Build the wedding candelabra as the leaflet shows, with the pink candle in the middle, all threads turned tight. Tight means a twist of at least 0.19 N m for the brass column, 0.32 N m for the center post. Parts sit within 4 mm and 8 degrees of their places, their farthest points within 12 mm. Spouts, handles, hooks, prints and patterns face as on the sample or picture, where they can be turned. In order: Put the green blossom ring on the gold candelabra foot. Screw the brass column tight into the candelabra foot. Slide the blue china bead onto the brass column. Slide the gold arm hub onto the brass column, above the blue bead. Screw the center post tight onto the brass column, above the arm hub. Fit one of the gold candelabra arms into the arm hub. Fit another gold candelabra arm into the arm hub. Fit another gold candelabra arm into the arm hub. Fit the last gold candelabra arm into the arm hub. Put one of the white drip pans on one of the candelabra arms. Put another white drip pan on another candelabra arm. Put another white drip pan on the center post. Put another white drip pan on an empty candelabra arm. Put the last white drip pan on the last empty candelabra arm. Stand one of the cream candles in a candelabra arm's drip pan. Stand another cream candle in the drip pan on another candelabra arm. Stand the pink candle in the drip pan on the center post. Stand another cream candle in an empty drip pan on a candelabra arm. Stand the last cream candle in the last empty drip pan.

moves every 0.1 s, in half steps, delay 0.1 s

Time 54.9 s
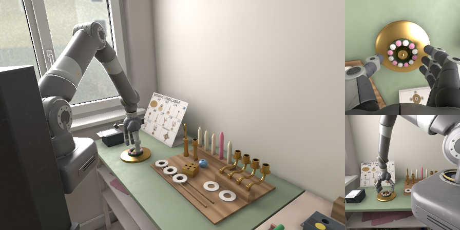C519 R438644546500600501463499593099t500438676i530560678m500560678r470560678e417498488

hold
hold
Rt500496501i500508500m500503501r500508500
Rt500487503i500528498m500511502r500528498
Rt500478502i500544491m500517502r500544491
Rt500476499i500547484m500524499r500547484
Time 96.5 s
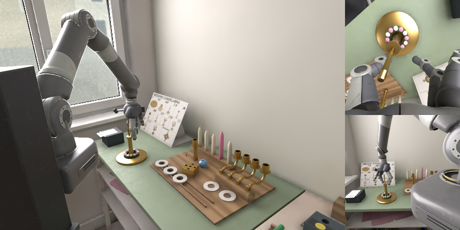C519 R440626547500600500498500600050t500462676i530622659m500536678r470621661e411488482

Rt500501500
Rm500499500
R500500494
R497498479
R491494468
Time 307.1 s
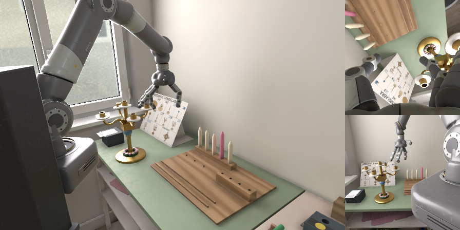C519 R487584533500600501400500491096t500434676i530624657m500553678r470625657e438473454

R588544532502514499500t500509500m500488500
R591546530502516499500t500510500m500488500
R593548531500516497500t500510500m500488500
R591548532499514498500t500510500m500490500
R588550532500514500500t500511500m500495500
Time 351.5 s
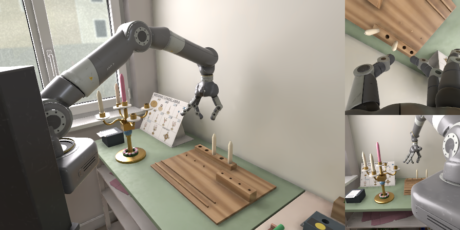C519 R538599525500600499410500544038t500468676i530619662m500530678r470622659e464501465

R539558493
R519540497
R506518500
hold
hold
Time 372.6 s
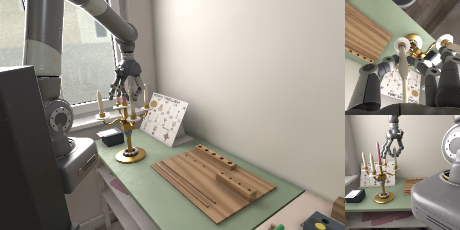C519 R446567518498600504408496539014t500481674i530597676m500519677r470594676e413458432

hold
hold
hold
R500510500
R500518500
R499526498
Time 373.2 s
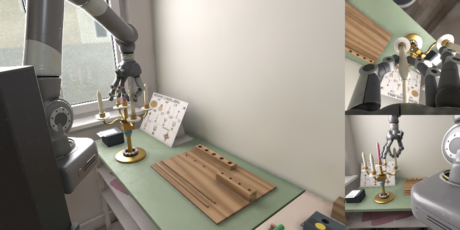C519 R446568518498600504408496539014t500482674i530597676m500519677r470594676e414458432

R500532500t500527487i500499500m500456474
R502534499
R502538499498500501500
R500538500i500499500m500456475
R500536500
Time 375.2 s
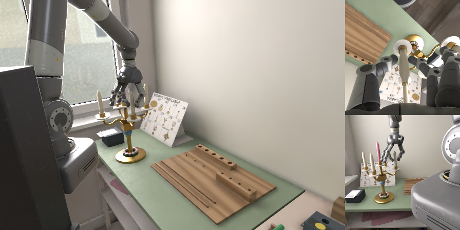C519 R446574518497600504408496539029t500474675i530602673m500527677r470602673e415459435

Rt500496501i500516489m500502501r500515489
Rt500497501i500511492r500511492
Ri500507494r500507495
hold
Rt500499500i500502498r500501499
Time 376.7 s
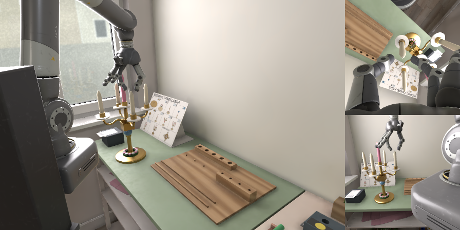C519 R446552517497600504408496539043t500466676i530622659m500532678r470622659e411457427

R487456424
R487474414
R488488415
R490500424
R493512448497502500500
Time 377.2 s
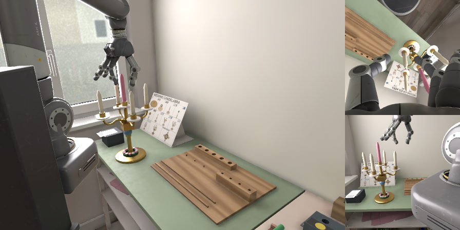C519 R442544496497600505408496539059t500458676i530622659m500540678r470622659e403455408

R496518474
R499514493
hold
hold
hold
R500502500
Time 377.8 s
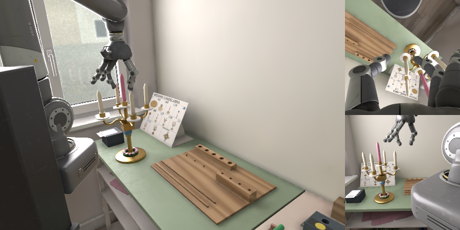C519 R442546491498600504408496539060t500457676i530622659m500540678r470622659e400455402

hold
R500500500
hold
hold
hold
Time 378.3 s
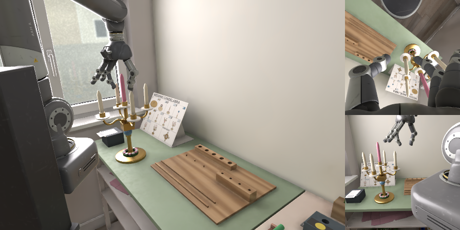C519 R442546491498600504408496539060t500457676i530622659m500540678r470622659e400455402

hold
hold
hold
hold
hold
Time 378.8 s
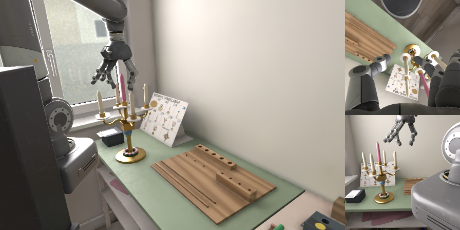C519 R442546491498600504408496539060t500457676i530622659m500540678r470622659e400455402

done
